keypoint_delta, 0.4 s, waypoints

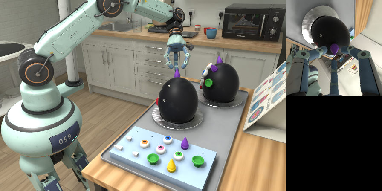R 139 351 924, -3 74 -68, -4 -68 -74, 41, tips 0 -29 146, 25 14 146, -25 14 146. Base. Camera 561, -2 47 88, 100 4 0

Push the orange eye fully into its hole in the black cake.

R469460476510519542508530522t500501500i501500500m500500500 B500500500
